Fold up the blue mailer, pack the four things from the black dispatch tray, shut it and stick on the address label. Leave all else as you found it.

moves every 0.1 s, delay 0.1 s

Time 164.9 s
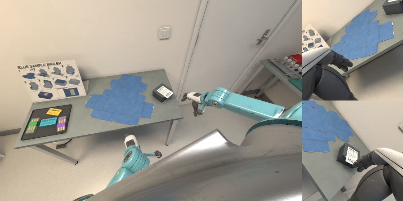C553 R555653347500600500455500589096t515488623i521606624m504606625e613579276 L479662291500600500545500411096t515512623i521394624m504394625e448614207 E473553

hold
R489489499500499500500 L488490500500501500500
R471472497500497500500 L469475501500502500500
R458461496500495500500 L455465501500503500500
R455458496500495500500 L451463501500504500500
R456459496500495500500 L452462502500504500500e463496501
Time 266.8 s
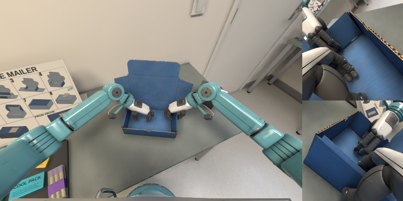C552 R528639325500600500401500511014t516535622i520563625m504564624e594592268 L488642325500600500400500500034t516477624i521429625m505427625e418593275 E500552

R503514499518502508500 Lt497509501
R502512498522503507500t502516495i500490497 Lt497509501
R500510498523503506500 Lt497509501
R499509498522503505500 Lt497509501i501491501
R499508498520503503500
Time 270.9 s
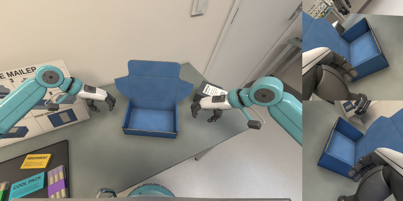C552 R552614311500600500410500543042t515518624i521575625m504575626e616584248 L446614321500600501403500475037t515479625i521427625m505427625e385579259 E500552

L499501500
hold
hold
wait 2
R501500499
hold
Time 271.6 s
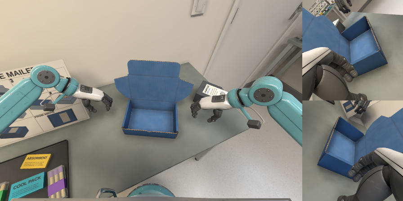C552 R552614311500600500410500543042t515518624i521575625m504575626e616584248 L445614321500600500403500475037t515479625i521427625m505427625e384579259 E500552

hold
R500501500
hold
E505501
E525503
E551505
E568507
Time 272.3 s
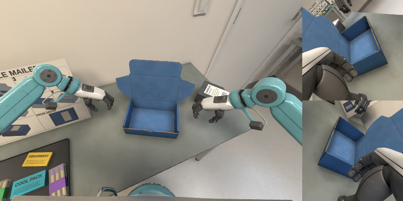C553 R557614308500600500412500548042t515518624i521575625m504575626e617584241 L451614324500600500402500481037t515479625i521427625m505427625e387579266 E503552

E563507
E541505
hold
hold
hold
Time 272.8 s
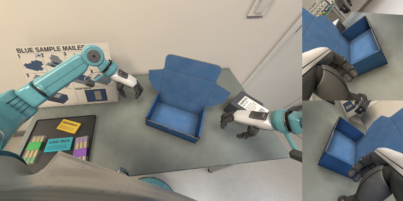C554 R576613291500600500427500569042t515518624i521575625m504575626e617583211 L477614334500600499400500506037t515479625i521427625m505427625e400578293 E518554

hold
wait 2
L476503487500485500500t500504500i500496500m500496500
L453506474500470500500t500510500i500491500m500491500
L449505470500469500500t500515500i500486500m500486500
L457504474500473500500t500515500i500486500m500486500
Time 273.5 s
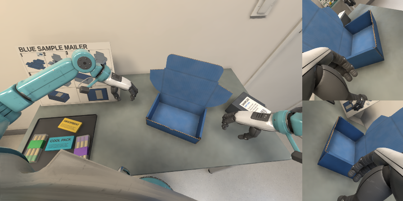C554 R576614291500600500428500569042t515518624i521575625m504575626e617583211 L467615329500600500401500484044t515482625i521424625m504423625e387573284 E518554

L462504479500475501500
L466504481500478500500e482402497
L470505480500480500500e498413504
L469504480499480500500e502444494
L466505479499479499500e497466481
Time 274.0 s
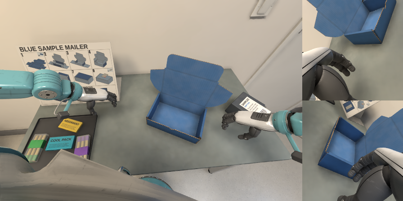C554 R576614291500600500428500569042t515518624i521575625m504575626e617583211 L447618317499600501418500443072t515497625i521410625m504410625e373532274 E518554

L461507478500476499500e496478475
L459509476500475500500e495483473
L455511474499471501500e496486474
L449514471499467500500e496489472
L446515468500466500500
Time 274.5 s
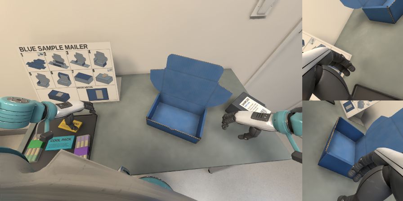C554 R576613291500600500428500569042t515518624i521575625m504575626e617583211 L427621305500600500451500413072t515497625i521410625m504410625e371519262 E518554

L446515467500466500500
L454513472499470500500
L465511479499477501500
L479507487499487501500
hold
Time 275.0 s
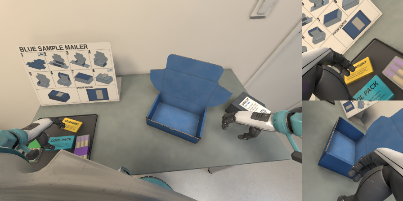C554 R576614291500600500428500569042t515518624i521575625m504575626e617583211 L401628289501600500507500400072t515497625i521410625m504410625e369518249 E518554

hold
hold
L500500500500500500500
L500501500
L500512500
L500525500
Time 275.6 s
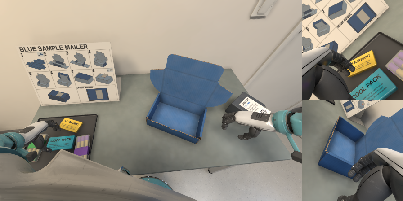C554 R576614291500600500428500569042t515518624i521575625m504575626e617583211 L399629289500600500508500400072t515497625i521410625m504410625e369518249 E518554

L500527500
L500522500
L501516500
L501511500
hold
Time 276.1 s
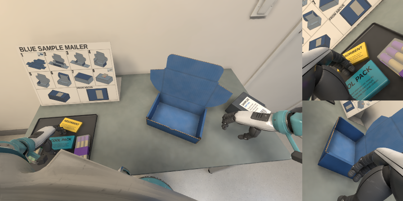C554 R576614291500600500428500569042t515518624i521575625m504575626e617583211 L400641289501600500508500400072t515497625i521410625m504410625e368530257 E518554

hold
L500501500t500499500i500502500m500502500
Lt500496500i500506500m500505500
hold
Lt500496500i500506500m500505500
Lt500496500i500506500m500505500
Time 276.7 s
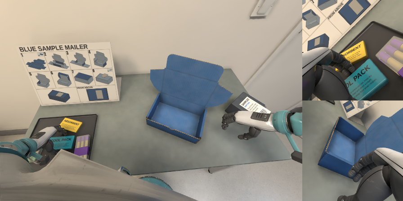C554 R576614291500600500428500569042t515518624i521575625m504575626e617583211 L400641289500600500508500400067t515495625i521414625m505412625e368530257 E518554

Lt500496500m500505500
Lt500496500i500505500m500505500
Lt500496500i500505500m500505500
Lt500496500i500505500m499505500
Lt501500500i500505500m499504500
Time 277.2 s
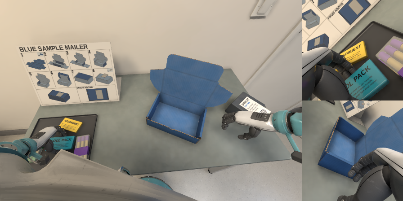C554 R576614291500600500428500569042t515518624i521575625m504575626e617583211 L400641289500600500508500400057t515491624i521419625m505419625e368530257 E518554

L500494499t501495500i500503500m500501500
L500485500t501487499i500507499m500502499
L509474506500510500500t501479498i499510499m500503499
L521467514500522500500m500505499
L534473525500530500500t501480497i499513498m500507499
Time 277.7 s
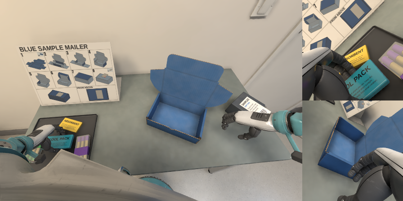C554 R576613291500600500428500569042t515518624i521575625m504575626e617583211 L402634291500600500498500400053t515489624i521421625m504420625e369521252 E518554

L545485533500533500500i500514498
L550493536500534500500t500481498m501508499
L549495536500533500500
L544494531500528499500e505515530
L536494525501522499500e505515523
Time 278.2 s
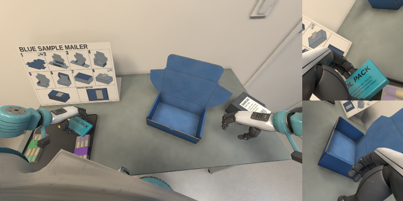C554 R576614291500600500428500569042t515518624i521575625m504575626e617583211 L424627306499600499447499415053t515489624i521422625m504421625e370523264 E518554

L531494521501519500500e505514520
L530495520501518500500e505517519
L531494519501518499500e503525514
L531493518501517500500
L531492517501517500500
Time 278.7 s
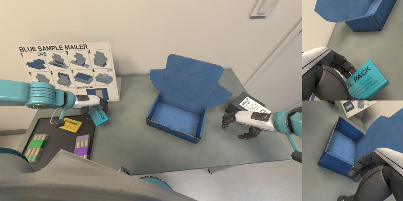C554 R576613291500600500428500569042t515518624i521575625m504575626e617583211 L443625318499600499418499443053t514489624i522422625m505421625e372538274 E518554

L533492516500518499500
L540491517500521499500
L547490519501524499500
L553489520501526499500
L557488520500528500500
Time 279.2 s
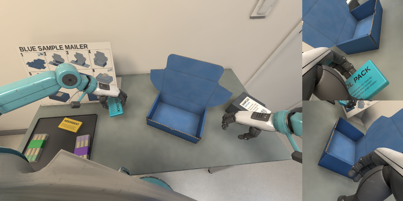C554 R576613291500600500428500569042t515518624i521575625m504575626e617583211 L464620328501600500403501478053t514489624i522422625m505421625e388575282 E518554

L561489513501526500500t502480497
L564492503501521500500
L564497492501515500500
L563499485501512500500
L562500482500510500500
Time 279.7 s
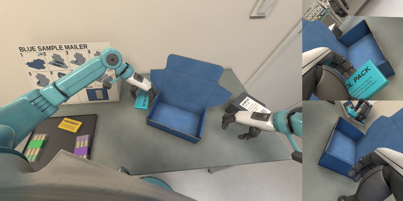C554 R576613291500600500428500569042t515518624i521575625m504575626e617583211 L494616330500600500401500515053t515489624i522422625m505421625e413583298 E518554

L562500481500509500500
L562501481500509499500
L561502481501509499500
L554514483501508499500
L543532487500507499500e538501495
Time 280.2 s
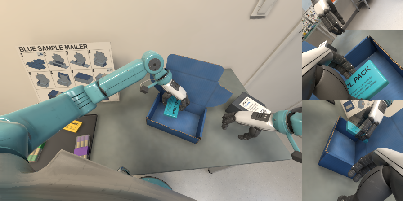C554 R576613291500600500428500569042t515518624i521575625m504575626e617583211 L527617321500600500406500533053t515489624i522422625m505421625e442585304 E518554

L525546492500504500500e523506491
L509552497e511512488
L500544499
L499526500
L499512501
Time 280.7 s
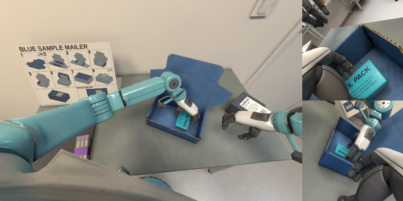C554 R576614291500600500428500569042t515518624i521575625m504575626e617583211 L540639317500600500408500539053t515489624i522422625m505421625e455589299 E518554

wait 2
L499502500t502482498i499511498m500506499
Lt501492500i500505500m500503500
Lt500501500i500499500m500499500
hold
Lt500501500i500498500m500498500
Lt500502500i500498500m500498500
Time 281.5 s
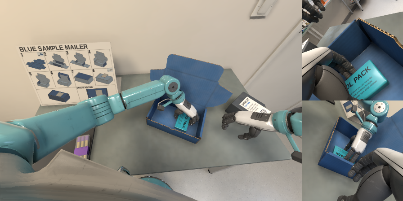C554 R576613291500600500428500569042t515518624i521575625m504575626e617583211 L540641317500600500408500539057t515492624i522420625m505419625e455590298 E518554

Lt500504500i500496500m500496500
Lt500506500i500489500m500490500
Lt500503500i499488500m499490500
Lt500501500i499489500m499490500
L499500500t500499500i499494499
L499482500i500501500
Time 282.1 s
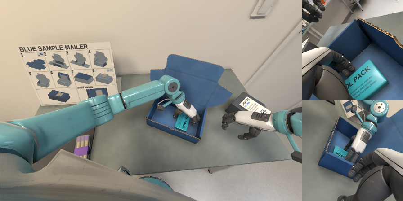C554 R576613291500600500428500569042t515518624i521575625m504575626e617583211 L540642317500600500408500539072t515496624i521408625m504410625e455590298 E518554

L499455501i500504500
L490443504m500503500
L477446507499499500500m500504500
L460463512499497500500m500504500
L446482517500496500500
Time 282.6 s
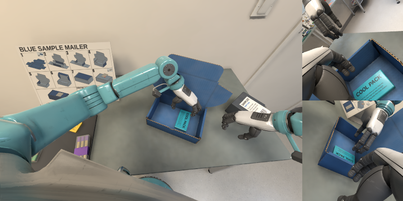C554 R576613291500600500428500569042t515518624i521575625m504575626e617583211 L533619319501600500407501538070t515495624i521411625m504410625e449585304 E518554

L439495519500496500500
L437499519499496501500
L438500519499496501500
L438501519499496500500
L437503513500495500500
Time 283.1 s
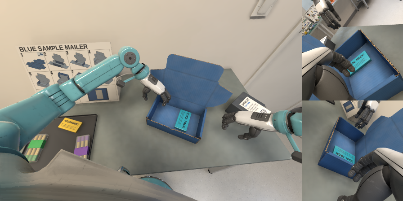C554 R576613291500600500428500569042t515518624i521575625m504575626e617583211 L500616329500600500405500531070t515495624i521411625m504411625e423583302 E518554

L436504505500494501500
L439508491500492501500
L443511477499491500500
L447513466499490500500e442471459
L449514462500490500500
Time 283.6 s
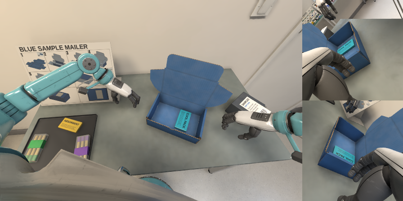C554 R576613291500600500428500569042t515518624i521575625m504575626e617583211 L468620325501600500401501517069t515495624i521411625m504411625e394577288 E518554

L453513462500490500500
L458510462499491501500
L463507462499492500500
L464506462499492500500e497413501
L463505462500490501500e502436494
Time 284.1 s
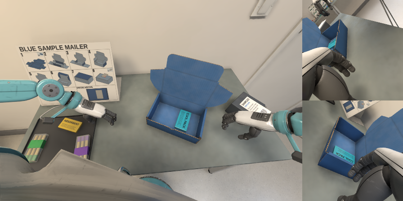C554 R576613291500600500428500569042t515518624i521575625m504575626e617583211 L445625304501600500400501500069t515495624i521411625m504411625e372541274 E518554

L464504466501490501500e499461482
L467504467500491500500e495479473
L470504468499492500500e493488468
L476503473499494500500e493493469
L483503480499496500500e495498476
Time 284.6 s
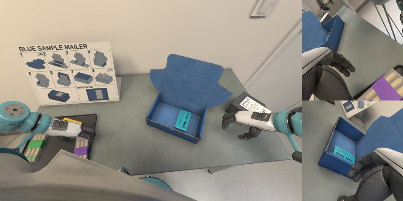C554 R576613290500600500428500569042t515518624i521575625m504575626e617583211 L428627286500600500401500483069t515495624i521411625m504411625e371520263 E518554

L491502489e497500486
hold
hold
hold
hold
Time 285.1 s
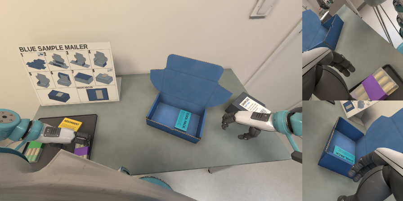C554 R576614291500600500428500569042t515518624i521575625m504575626e617583211 L424628282500600500402500481069t515495624i521411625m504411625e369520256 E518554

hold
L500499500
hold
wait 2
L500514500t500499500
L500526499t501494500i500504500m500502500
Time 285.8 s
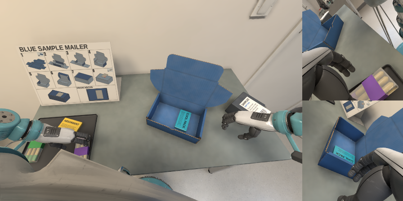C554 R576614291500600500428500569042t515518624i521575625m504575626e617583211 L424630282500600500402500481069t515495624i521411625m504411625e369522257 E518554

L499525500t500498500i500502500
L499516500t500495500i500503500
L500512500t500489500i500507500m500505500
L500511500t500501500i500501500m500502500
L496507499t500503500m500501500
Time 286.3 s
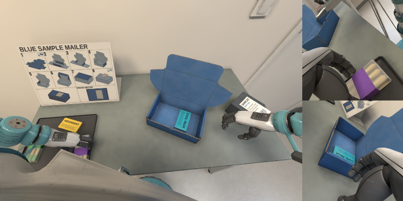C554 R576614291500600500428500569042t515518624i521575625m504575626e617583211 L424639282501600499402500481056t515487624i521417625m504415625e368530260 E518554

L492503498
L490503498
L492504498e498502492
L494503499i501504500
Li501506500
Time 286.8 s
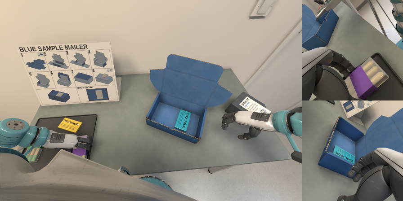C554 R576614291500600500428500569042t515518624i521575625m504575626e617583211 L422640281502600500402501481065t515492624i521409625m504414625e367532257 E518554

Li501508501
Li500509501
Lt500497500i500507501m500503500
Lt500495500m500505500
Li500506500m500505500
Lt500496500m500505500
Lt500496500m500505500
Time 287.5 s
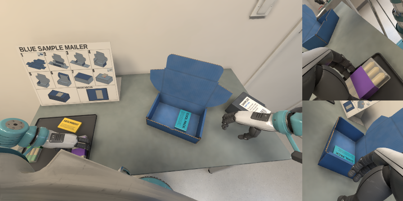C554 R576614291500600500428500569042t515518624i521575625m504575626e617583211 L422640281502600499402502481060t515489624i521410625m504418625e367532256 E518554

Lm500505500
Lt500501500i500507500m500499500
Lm500499500
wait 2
L497494499
L499484501i500507501
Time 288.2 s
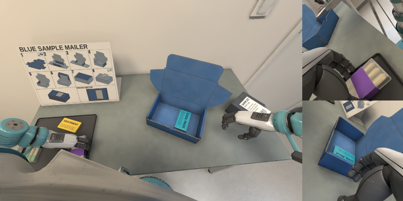C554 R576614291500600500428500569042t515518624i521575625m504575626e617583211 L421640281501600499402501481057t515488624i521412625m504420625e367531256 E518554

L509473510500502501500t500496500i500502501m500502500
L520469521500505501500t501489499i500505500m500505499
L531477534500508500500t500499500i500502500m500502500
L539488543500510499500t500496500i500504500m500505500
L543493549500511500500t500497500i500505500m500504500
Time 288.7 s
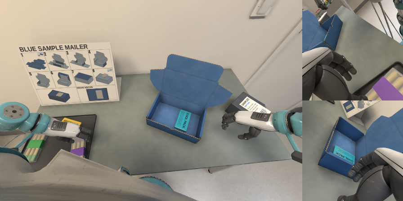C554 R576613291500600500428500569042t515518624i521575625m504575626e617583211 L429628290500600500401500488045t516482624i521419625m504423625e369525262 E518554

L544493549500511500500t500496500m500505500
L545491547501510500500t500496500i500505500m500505500
L548489545501510500500t500497500i500505500m500505500
L550488541501510500500t500497500i500505500m500505500e531550538
L551486538501510500500t500496500i500506500m500505500e539540542
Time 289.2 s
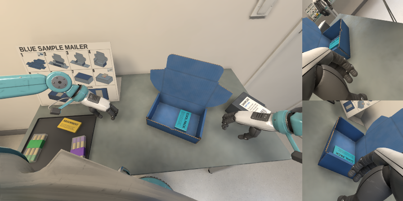C554 R576613291500600500428500569042t515518624i521575625m504575626e617583211 L456623317500600499400500510035t515478624i521427626m504431625e380557283 E518554

L553485535500510500500t500496500i500506500m500505500e546532542
L555487530500509500500t500496500i500506500m500505500e551525540
L559490519501509500500t500496500i500506500m500505500
L562494507501509500500t499496500i500506500m500505500
L563497496501508500500t499496500i500506500m500505500
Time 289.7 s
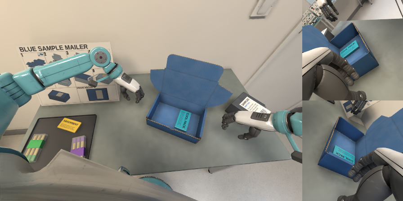C554 R576614291500600500428500569042t515518624i521575625m504575626e617583211 L485617332500600500404500527021t516473624i521435626m504438625e407570304 E518554

L563501488500506499500t500495500i500506500m500505500
L561507485500506499500t500495500i500506500m500505500
L557515486501506500500t500495500i500506500m500505500
L540534490501504500500t500495500i500506500m500505500e536513500
L521550494t500495500i500506500m500505500
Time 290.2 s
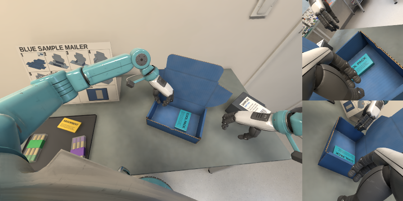C554 R576614291500600500428500569042t515518624i521575625m504575626e617583211 L515620327499600499408500538008t515467624i521443626m504445625e430575309 E518554

L506548498t500495500
L501536499t500495500
L499522500t500495500
L499512500t500497499i500503499m500501500
L500504500t501491497i499507497m500503498
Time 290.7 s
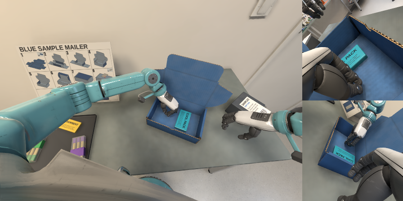C554 R576613291500600500428500569042t515518624i521575625m504575626e617583211 L520640325500600500408500539000t515460625i521448626m504450625e437583305 E518554

Lt501488495i499509496m500504498
Lt502482493i498512495m501505497
hold
L499496500t503485494
L499473500t502497498i501500499m499494501
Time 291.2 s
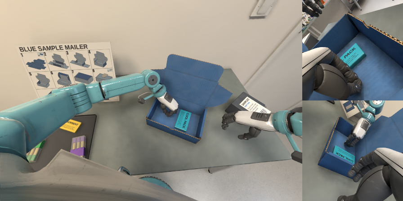C554 R576613291500600500428500569042t515518624i521575625m504575626e617583211 L520641325500600500408500539000t514457623i520449626m505452624e437583305 E518554

L497449502t501519501i502479502m499476502
L485443505500499500500t501532501i501468500m499464501
L470452507499497500500t500534501i500468500m500470500e468478508
L453471511499495500500i500480498m500482499
L442488514500494500500
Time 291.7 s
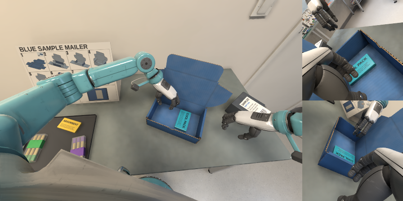C554 R576613291500600500428500569042t515518624i521575625m504575626e617583211 L514619326500600500407500537047t515483625i521422627m504420626e428574309 E518554

L437498513500493500500
L436502509499493500500
L437506499499492500500
L439509487500490501500
L443511475500490501500
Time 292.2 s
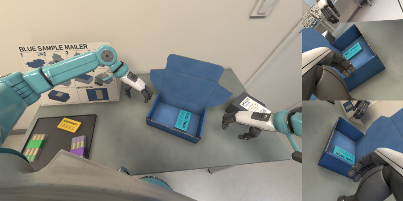C554 R576613290500600500428500569042t515518624i521575625m504575626e617583211 L478617330501600500403501523064t515493624i521413625m504414625e394567295 E518554

L446513468499490500500
L448513464499489500500
L449512462500488500500
L450510460500489500500
L451508458499489500500
